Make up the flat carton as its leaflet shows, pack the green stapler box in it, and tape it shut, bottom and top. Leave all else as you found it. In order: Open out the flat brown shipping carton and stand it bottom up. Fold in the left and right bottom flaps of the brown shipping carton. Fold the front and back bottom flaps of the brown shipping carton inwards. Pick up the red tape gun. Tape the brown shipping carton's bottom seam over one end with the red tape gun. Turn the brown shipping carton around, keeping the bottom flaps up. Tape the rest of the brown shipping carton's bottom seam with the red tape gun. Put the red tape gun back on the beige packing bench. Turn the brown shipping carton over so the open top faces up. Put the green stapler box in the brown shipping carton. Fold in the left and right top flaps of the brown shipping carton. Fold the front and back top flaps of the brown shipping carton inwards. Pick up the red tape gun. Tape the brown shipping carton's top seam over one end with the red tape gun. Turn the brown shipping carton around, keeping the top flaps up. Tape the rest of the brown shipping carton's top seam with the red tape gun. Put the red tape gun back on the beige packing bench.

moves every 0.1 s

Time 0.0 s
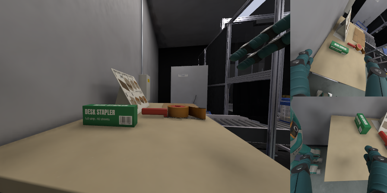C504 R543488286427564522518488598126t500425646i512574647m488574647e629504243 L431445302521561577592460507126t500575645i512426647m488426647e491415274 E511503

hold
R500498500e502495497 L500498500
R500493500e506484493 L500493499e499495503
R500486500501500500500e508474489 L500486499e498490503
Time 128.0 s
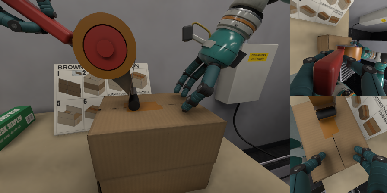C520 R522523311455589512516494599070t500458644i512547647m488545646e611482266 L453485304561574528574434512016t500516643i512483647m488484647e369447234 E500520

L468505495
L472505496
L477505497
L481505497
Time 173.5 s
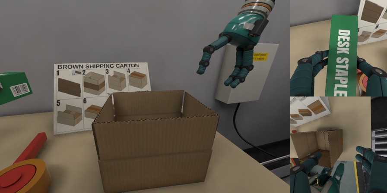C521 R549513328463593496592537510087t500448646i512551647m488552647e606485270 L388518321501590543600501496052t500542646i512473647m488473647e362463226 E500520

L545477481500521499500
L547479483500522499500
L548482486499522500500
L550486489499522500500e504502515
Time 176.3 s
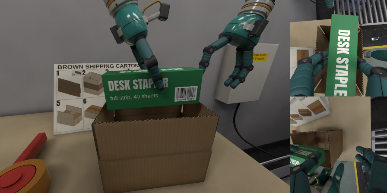C521 R549514328463593496592537510087t500448646i512551647m488552647e606485270 L505515316542591505512500401052t500542646i512473647m488473647e416480282 E500520

L500537500
L500542499
L500546500
L500547500
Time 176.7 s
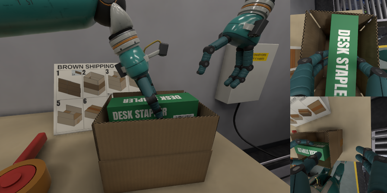C521 R549513328463593496592537510087t500448646i512551647m488552647e606485270 L505534316542591505512500401052t500542646i512473647m488473647e415490280 E500520

L499547500
L499546500
L500539500
L500526499
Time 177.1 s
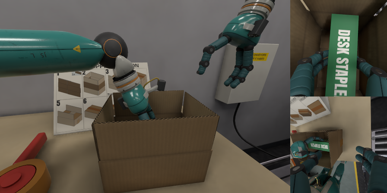C521 R549513328463593496592537510087t500448646i512551647m488552647e606485270 L505553316542591505512500401052t500542646i512473647m488473647e416500277 E500520

L500515500
L500511499
L499508499
L499503500
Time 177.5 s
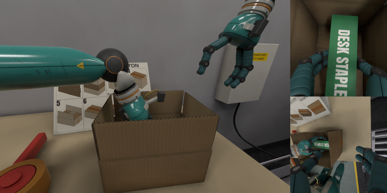C521 R549513328463593497592537510087t500448646i512551647m488552647e606485270 L505559316542591505512500401052t500542646i512473647m488473647e416503276 E500520

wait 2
L500500500t500485498i500511497m500511497
Lt500501500i500501500m500501500
Lt500502500i500499500m500499500
Lt500502500i500497500m500497500
Lt500503500i500496500m500496500
Lt500507500i500488500m500488500
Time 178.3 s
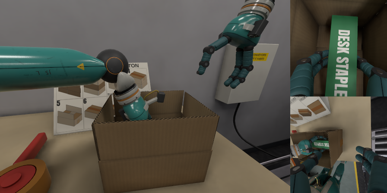C521 R549514328463593496592537510087t500448646i512551647m488552647e606485270 L505559316542591505512500401058t500546645i512471647m488470647e416503276 E500520

Lt500513500i500480500m500480500
Lt500509500
Lt500502500i500489499m500489499
Lt500496500
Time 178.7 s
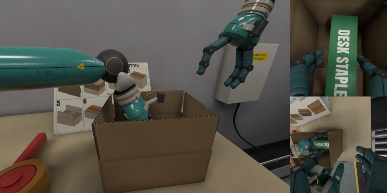C521 R549514328463593496592537510087t500448646i512551647m488552647e606485270 L505559316542591505512500401086t500556646i512452647m488452647e416503276 E500520

Lt500494500
Lt500496500
L500494500
L500483500
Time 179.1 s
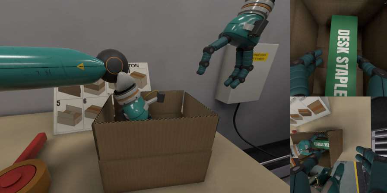C521 R549514328463593496592537510087t500448646i512551647m488552647e606485270 L505559316542591505512500401082t500550646i512451647m488451646e416502276 E500520

L500469500
L500458500
L500451500
L500447500
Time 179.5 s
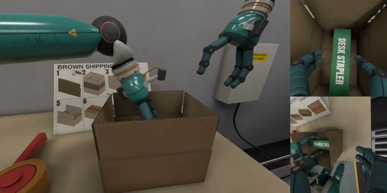C521 R549513328463593496592537510087t500448646i512551647m488552647e606485270 L505542316542591506512501401082t500550646i512451647m488451646e415494279 E500520

L501446500
L501446500
L500458500
L500479500
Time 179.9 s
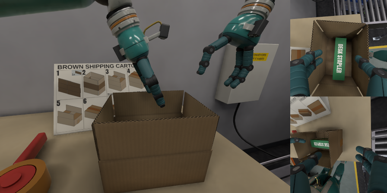C521 R549513328463593497592537510087t500448646i512551647m488552647e606485270 L505521316542591506512501401082t500550646i512451647m488451646e415482281 E500520

hold
hold
hold
R485499500t500505500i500495500m500495500 L494499494495489500500t500496500i500505500m500506500
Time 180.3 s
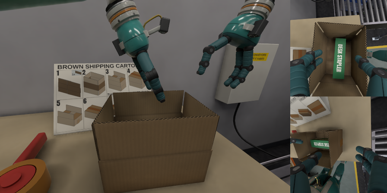C521 R549513328463593496592537510087t500448646i512551647m488552647e606485270 L505519316542591505512500401082t500550646i512451647m488451646e415482281 E500520

R470500500 L489498488490478499500
R464501500i500495500m500495500 L487497487489473499500t500496500i500505500
R466501501i500495500m500495500 L489498487488473499500t500497500i500505500m500505500
R468501501i500495500m500495500 L492498488488473499500i500505500m500505500
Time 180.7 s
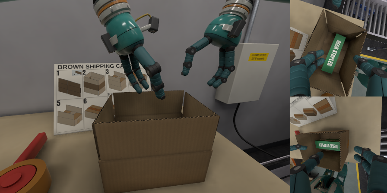C521 R536514328463593496592537510077t500452646i512546647m488547647e600485274 L500518311541591506546485412072t500546646i512456647m488457646e410481279 E500520

R470501501t500501500i500495500m500495500 L494499489488473499500t500503500i500505500m500505500
R472501501t500503500i500495500m500495500 L495498491489473499500i500505500m500505500
R473502501500499500500i500495500m500495500 L496499491488473499500i500505500m500505500
R475503501t500504500i500495500m500495500 L498499492488474500500i500505500m500505500
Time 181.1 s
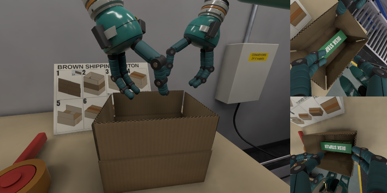C521 R523514328463593496592537510069t500454646i512540647m488541647e591485278 L498518307540592506575472441069t500549646i512462647m488462646e407481278 E500520

R476503501t500504500i500495500m500495500 L499500492488474500500i500505500m500505500
R478503501t500504500i500495500m500495500 L500499493489473499500i500505500m500505500
R479504501t500504500i500495500m500495500 L500500493489473499500i500505500m500505500
R480504501t500505500i500495500m500495500 L501500494488473499500i500505500m500505500
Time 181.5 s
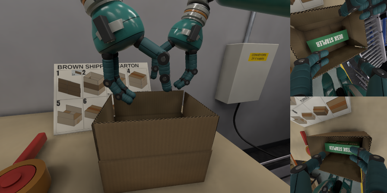C521 R513516328463593495592537511059t500459646i512535647m488535647e584485281 L498518304538592506591464480064t500549646i512467647m488468646e407481278 E500520

R482505501t500505500i500495500m500495500 L502502494488475499500i500505500m500505500
R484514501t500505500i500495500m500495500 L505510496492482499500i500505500m500505500
R485524501501499500500t500505500i500495500m500495500 L508520497496489500500i500505500m500505500
R488531502t500505500i500495500m500495500 L510529498498495500500i500505500m500505500
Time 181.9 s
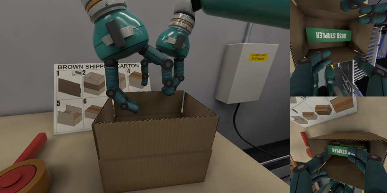C521 R506522329463593495592537511048t500464646i512530647m488530647e579488282 L500522302537593505592463510059t500549646i512473647m488473646e408483279 E500520

R490530503t500506500i500495500m500495500 L511531497i500505500m500505500
R494521508t500506500i500495500m500495500 L508522493i500505500m500505500
R497508513t500506500i500495500m500495500 L504509487i500505500m500505500
R499501515t500506500i500495500m500495500 L501501485i500505500m500505500
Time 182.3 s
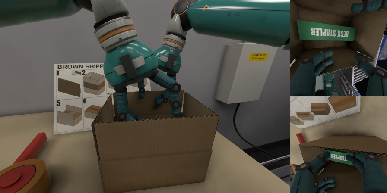C521 R503530332463593496592537512036t500471646i512524647m488524647e576491282 L503531299537593505592463512053t500549646i512479647m488479646e410489278 E500520

R499500512t500506500i500495500m500495500 L501500487i500505500m500505500
R500497507t500506500i500495500m500495500 L500498493i500505500m500505500
R503491500t500506500i500495500m500495500 L498492499i500505500m500505500
R509476491t500506500i500494500m500495500e513496498 L492476509i500505500m500505500
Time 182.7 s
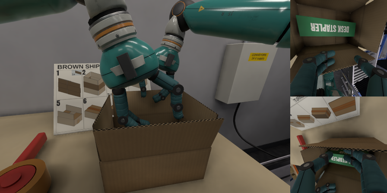C521 R503530334463593495592537511024t500478646i512519647m488519647e574490283 L503530296537593505592463512048t500549646i512484647m488483647e410488278 E500520

R513464484t500506500i500494500m500495500 L487465516i500505500m500506500
R510474487t500506500i500494500m500495500 L490474512i500505500m500506500
R504490495t500506500i500494500m500495500 L496491504i500505500m500506500
R501500499t500506500i500494500m500495500 Li500505500m500506500
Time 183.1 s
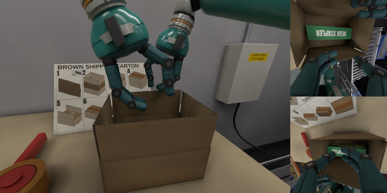C520 R507520330463593496592537512011t500485646i512513647m488513647e579487282 L499520300537593505592463511042t500549646i512490647m488490647e408483278 E500520

Rt500506500i500494500m500495500 Li500505500m500506500
Rt500506500i500494500m500495500 Lt500498500i500501500m500501500
Rt500506500i500495500m500494500 Lt500490500i500505498m500505498
Rt500502499i500498499m500499499 Lt500496500i500503500m500502500
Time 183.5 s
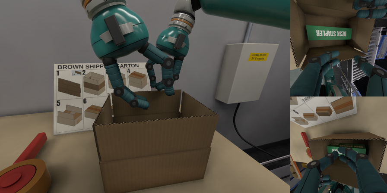C521 R507520330463593496592537512000t500492646i512506647m488508647e579487282 L499520300537593505592463511036t500547646i512493647m488494647e408482278 E500520

R499499500t500508496i500493497m500494497 Lt500495500
Rt500516492i500487494m500488495 Lt500495500
R500500500t500523487i500482491m500482492
Rt500522487i500482490m500483492 Lt500495500
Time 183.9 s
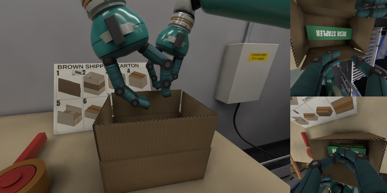C521 R507519330463593496592537512000t500498644i512502646m488503645e579487282 L499520300537593505592463512027t500540646i512496647m488496647e408482278 E500520

Lt500495500
Rt500517489i500485492m500486493 Lt500495500
Rm500487493 Lt500495500
Lt500495500
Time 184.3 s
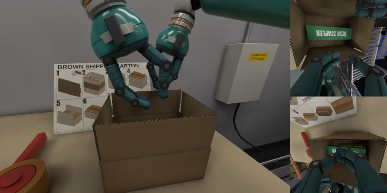C521 R507519330463593496592537512000t500499643i512502645m488502645e579487282 L499520300537593505592463512021t500534646i512496647m488496647e408482278 E500520

Rt500518489i500484492m500486493 Lt500495500
Lt500495500
Ri500485492 Lt500494500
Rt500516491i500486493m500487494 Lt500494500
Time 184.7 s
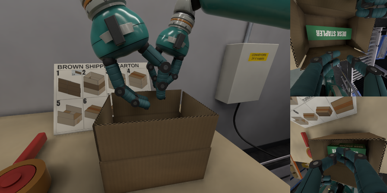C521 R507519330463593496592537512000t500499643i512502646m488502645e579487282 L499520300537593505592463512015t500529646i512496647m488496647e408482278 E500520

Rt500515491m500488494 Lt500494500
Ri500487493 Lt500494500
Rt500513493i500489494m500490495 Lt500494500
Rt500514493i500488494m500489495 Lt500494500
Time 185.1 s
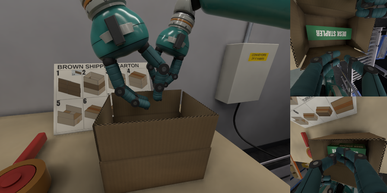C521 R507519330463593496592537512000t500498644i512502646m488502645e579487282 L499520300537593505592463512008t500522646i512496647m488496647e408482278 E500520

Rt500514492 Lt500494500
Rt500512493i500490494m500491495 Lt500494500
Rt500509495i500492496m500493497 Lt500494500
Rt500510494m500492496 Lt500494500
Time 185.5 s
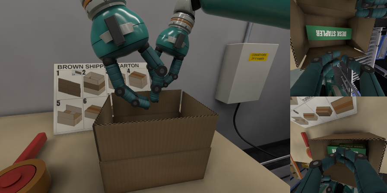C521 R507519330463593496592537512000t500498644i512502646m488503645e579487282 L499520300537593505592463512001t500515646i512496647m488496647e408482278 E500520

Rt500513493i500489495m500489495 Lt500494500
Rt500514492i500489494 Lt500494500
Lt500494500
Rt500512493m500490495 Lt500492496i500506497m500506497
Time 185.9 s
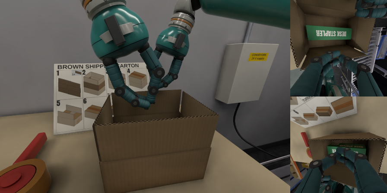C521 R507519330463593496592537512000t500498644i512502646m488502645e579487282 L499520300537593505592463512000t500508646i512496647m488496647e408482278 E500520

Rt500513493i500489495 Lt500488494i500510495m500509495
Lt500488493i500510495m500510495
Lt500479488i500517491m500517491
Rt500512494i500490495m500491496 Lt500479487i500517491m500517491
Rt500511494 Lt500480488i500516491m500516491
Ri500491495m500492496 Lt500485491i500512493m500512493
Rt500509495i500492496m500493496
Rt500510495m500492496 Lt500485491
Rt500511494i500491495m500491496 Lt500483489i500514492m500514492
Rt500512493i500490495m500490495
Lt500482489i500515492m500515492
Lt500482488i500516491m500516491
Rt500513493i500489495m500490495 Li500515491m500515491
Ri500489494 Lt500482489
hold
Rt500512493 Lt500482489
Rt500513493
Rm500489495
hold
hold
Rt500512493i500490495m500490495
Rm500491495
hold
Rm500490495
Rt500514492i500489494
Ri500488494m500489495
hold
hold
Rt500512493i500489495m500490495
Ri500490495
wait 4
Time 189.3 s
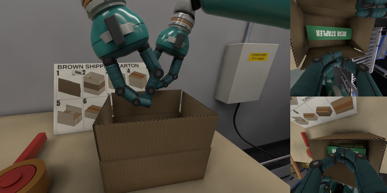C521 R507519330463593496592537512000t500498644i512502646m488502645e579487282 L499520300537593505592463512000t500502643i512500645m488500645e408482278 E500520

R520500495499500502500 L479500506500500499500
R541500490499499503500 L459500511500499497500
R551501487499499504500 L449501513500498496500
R550500486499499504500 L450501512501499496500
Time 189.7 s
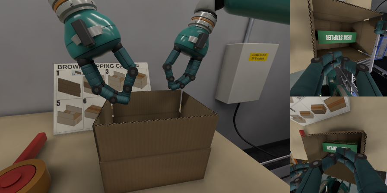C521 R520519327460591495591541512000t500498644i512502646m488502645e592489277 L485520304540591506590459513000t500502643i512500645m488500645e395483272 E500520

R550502487499498505500 L450501512501499495500
R547505488499498506500 L452504512501498494500
R534517492499498506500 L465516509500498495500
R519528495499498505500 L481528505500499496500
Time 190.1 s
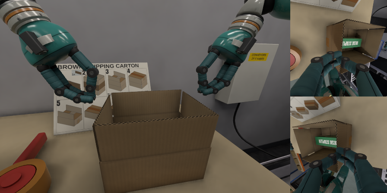C520 R539522322452588494587548514000t500498644i512502646m488502645e607493267 L466523309547588508587452514000t500502643i512500645m488500645e381485259 E500520

R506529498 L495529503500499497500
R496521499 L503521502
R486509498e492509503 L513509502
R479501497 L521501503
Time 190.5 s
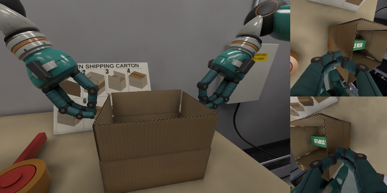C521 R538531321450586492585550514000t500498644i512502646m488502645e607499265 L467532310550586508585450515000t500502643i512500645m488500645e381490258 E500520

R476499496 L525499504500500501500
R474501496500500499500 L526501504
R472506496t500513493i500489494 L527506505500500501500
R471510496500500498500i500488494m500489494 L527510505500500502500
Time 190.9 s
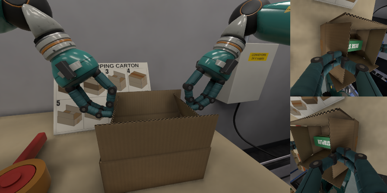C521 R528532319451587492586549514000t500499643i512503646m488503646e602500268 L478533311548587508586451515000t500502643i512499645m488499645e389492265 E500520

R474516496500500498500t500516491i500483492m500486493 L525515504500500502500t500486491i500515493m500516493
R478519496501499498500t500509495i500490495m500492496 L522519504500500502500t500488493i500511494m500512494
R482522497501499497500 L518521503500500503500t500487492i500512494
R486522497501500496500t500508496i500492497m500493497 L514522502500500504500t500486491m500513493
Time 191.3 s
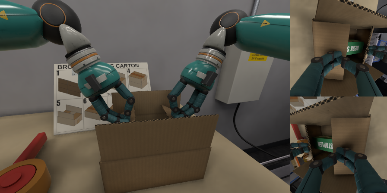C521 R519539318455589493588545515000t500499644i512502646m488503645e596503270 L487540313545589507588455515000t500503643i512499645m488499645e398495270 E500520

R490520498500500497500t500511493i500490495m500491495 L509521502500499503500t500484491i500513493
R494518499500500498500t500512493m500490495 L506518501500499503500t500484490i500514492m500513492
R497513500500500498500t500511494m500491496 L503513501t500483489m500514492
R499508500500500498500t500516491i500487493m500487494 L502508500500500502500t500482489i500515492
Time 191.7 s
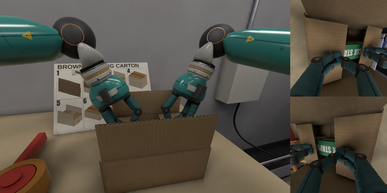C521 R516546317458591493590542515000t500499643i512502645m488502645e594505271 L489547313541591507590458515000t500502643i512500645m488500644e402498272 E500520

R499504500t500515491m500488494 Li500515492m500515492
R500502500500500499500t500514492i500488494m500489494 L500502500t500482489
Rt500513493i500489495m500490495
hold
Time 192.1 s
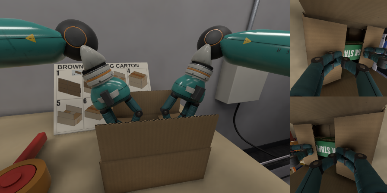C521 R516547317460591493590541515000t500499644i512501645m488502645e593505271 L490548313540591507590459515000t500502643i512500645m488500645e402498272 E500520

hold
R500501500t500511494i500491495m500492496
Rt500510494
Rt500511494
Rt500512493i500490495m500491495
Rt500514492i500489494m500490495
hold
Rt500514492i500488494m500489495
hold
Ri500489494
Rt500513493i500490495m500490495 L499500495502500499500
Rt500512493m500491495 L498499486505501496500
L496499478508501495500m500514492
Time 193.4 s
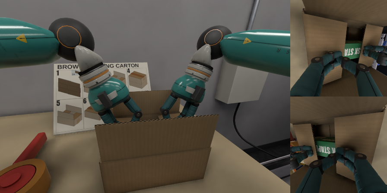C521 R516547317460591493590541515000t500499643i512501645m488502645e593505271 L489547311542590510589457513000t500502643i512500645m488501644e399499270 E500520

L493500476511500496500
Rt500514492i500489494m500490495 L491502478511500497500
Rm500489495 L490507481510501498500
L493507488507501499500e487502487
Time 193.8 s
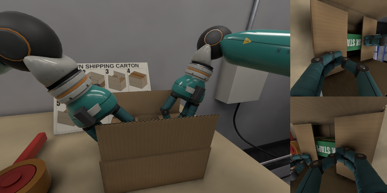C521 R516547317460591493590541515000t500499643i512501645m488502645e593505271 L486548302546585524587451506000t500502643i512500645m488502644e390501262 E500520

L496505494
Rt500513493i500490495m500490495
Rt500512493m500491495
hold
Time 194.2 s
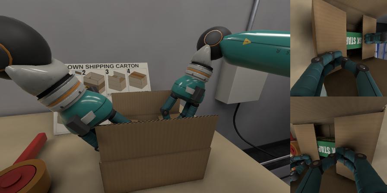C521 R516547317460591493590541515000t500499643i512501645m488502645e593505271 L486548301547584526587451504000t500502643i512500645m488502644e389501261 E500520

R500500502501500498500t500510495i500492497m500493497
R499498507502500492500t500482506i500521506m500521506
R496495513503501485500t500435504i500568502m500566503
R491494516503501482500t500404484i500595485m500595486
